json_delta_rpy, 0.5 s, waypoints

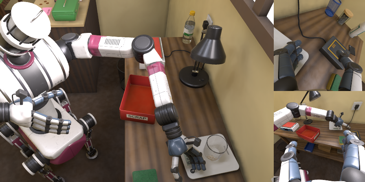R 478 -21 307, 40 84 -36, 90 -44 -1, 126, tips 0 -75 145, 23 74 147, 0 74 147, -23 74 147. L 891 185 86, 75 -28 -60, -11 -95 31, 98, tips 0 59 145, 23 -57 147, 0 -57 147, -23 -57 146. Camera 948 -162 881, -45 48 -75, 73 68 0

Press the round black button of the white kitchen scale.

{"right": {"position": {"x": 0.0, "y": 0.1, "z": -0.1}}, "left": {"position": {"x": -1.5, "y": 0.0, "z": -22.1}, "rotation": {"roll": -0.4, "pitch": -0.3, "yaw": 0.0}, "grip": 0.79, "thumb": {"thumb_x": 0.0, "thumb_y": 0.4, "thumb_z": -0.1}, "index": {"index_x": 0.0, "index_y": -0.5, "index_z": -0.1}, "middle": {"middle_x": 0.0, "middle_y": -0.3, "middle_z": 0.0}, "ring": {"ring_x": 0.0, "ring_y": -0.3, "ring_z": 0.6}}}
